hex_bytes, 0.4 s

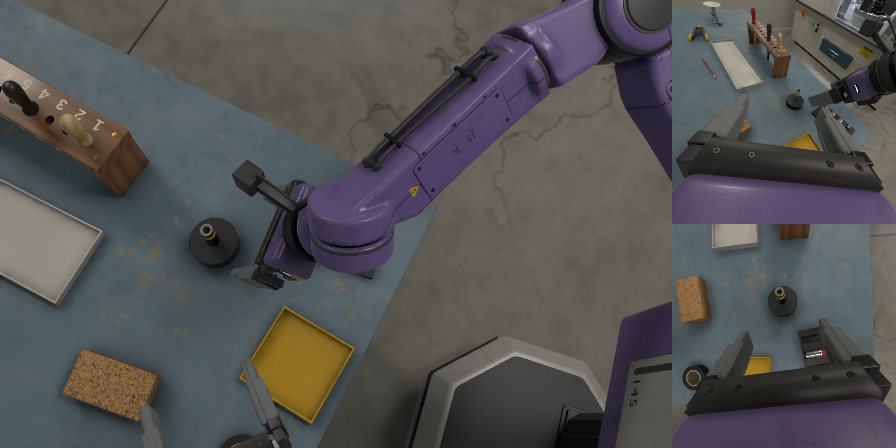R -90 711 212, -51 84 19, 35 0 94, 94. L -131 618 20, -41 40 82, 90 2 44, 94. Camera 1700, 0 95 31, 100 0 0

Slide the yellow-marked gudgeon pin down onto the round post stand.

7FD8027EC8097F57FA010800800800800800800000
